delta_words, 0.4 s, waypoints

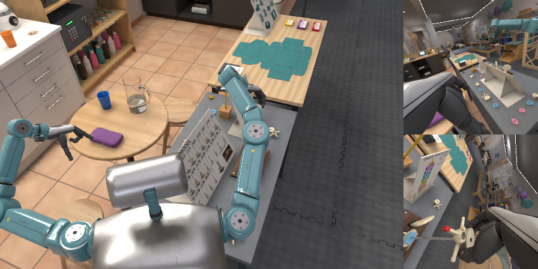R 208 885 1027, 31 89 -32, 72 0 70, 42, tips 15 18 124, 24 77 125, 6 74 125. L -503 873 810, 45 88 -17, -49 8 -87, 69, tips 15 11 123, 15 -103 125, 6 -43 74. Base. Camera 1988, -3 71 70, 100 4 0

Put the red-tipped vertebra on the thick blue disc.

R down 7 tipaway 1 cw 1 tipleft 1 close 15t501512498i499492499m500495499 L open 1t500500500i500498500m500500500
